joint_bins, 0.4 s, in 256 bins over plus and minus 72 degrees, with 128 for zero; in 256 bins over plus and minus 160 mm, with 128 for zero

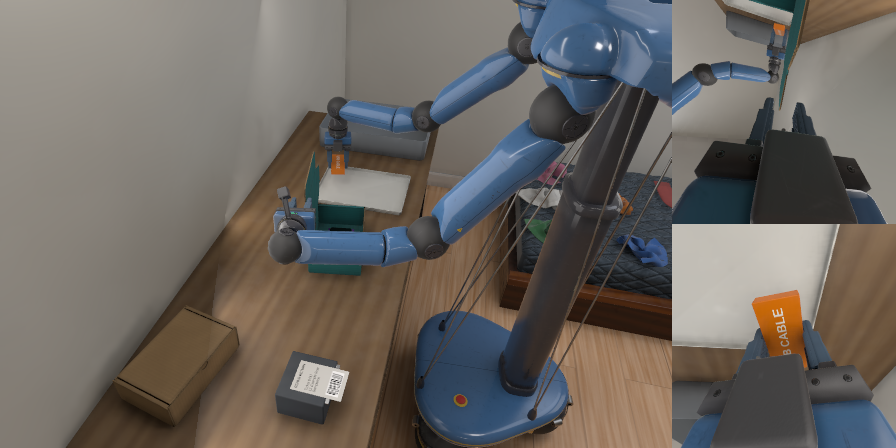R joints 17 37 53 0 -90 -117, 615 -383 67, -1 0 -100, 99 17 -1, 49. L joints 17 32 66 79 -103 97, 616 156 270, 8 -98 -21, 100 9 -3, 29. Torso joints 717. Base. Camera 354 1120 1004, 14 -77 -63, -98 -18 1

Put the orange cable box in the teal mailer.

117 106 173 131 114 143 128 128 128 128 128 128 128 80 128 128 128 128
